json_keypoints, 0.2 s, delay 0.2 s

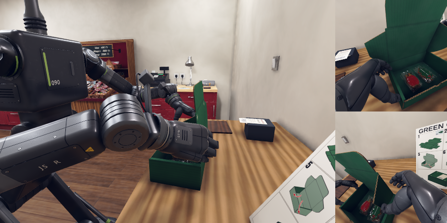R 552 -159 998, -5 79 -61, 100 6 0, 65, tips 16 6 124, 21 85 125, 4 86 125, -13 86 122, -27 85 110. L 517 95 932, 0 -55 -84, -98 16 -10, 74, tips 13 -3 124, 21 -93 126, 4 -91 125, -12 -91 121, -27 -92 108. Base. Camera 578 -570 1189, -19 95 -25, 98 19 -2
{"right": {"points": [557.9, -253.7, 1071.1, 509.9, -161.4, 997.7, 594.3, -156.1, 997.9], "thumb": [16.3, 5.8, 123.7], "index": [21.0, 85.0, 125.4], "middle": [4.3, 85.8, 125.1], "ring": [-12.5, 85.9, 122.0], "little": [-26.9, 85.1, 110.3]}, "left": {"points": [516.6, 161.0, 1032.9, 470.5, 102.9, 927.6, 562.7, 88.0, 937.3], "thumb": [12.6, -2.6, 124.3], "index": [21.4, -92.6, 125.8], "middle": [4.0, -90.5, 125.0], "ring": [-12.2, -91.2, 121.4], "little": [-27.1, -91.7, 108.3]}, "base": [0.0, 0.0, 0.000]}

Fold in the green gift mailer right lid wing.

{"right": {"points": [587.0, -211.1, 1079.3, 525.0, -125.7, 1007.5, 610.4, -111.0, 1003.7], "thumb": [16.3, 4.5, 124.6], "index": [21.0, 84.7, 125.3], "middle": [4.3, 85.1, 125.1], "ring": [-12.6, 85.7, 122.0], "little": [-27.8, 88.0, 109.1]}, "left": {"points": [519.2, 159.4, 1015.3, 474.4, 102.0, 912.0, 552.5, 89.9, 915.1], "thumb": [20.1, -2.6, 124.3], "index": [13.4, -83.1, 124.9], "middle": [4.0, -90.4, 125.1], "ring": [-12.2, -91.3, 121.4], "little": [-27.2, -93.4, 108.3]}, "base": [0.0, 0.1, 0.000]}
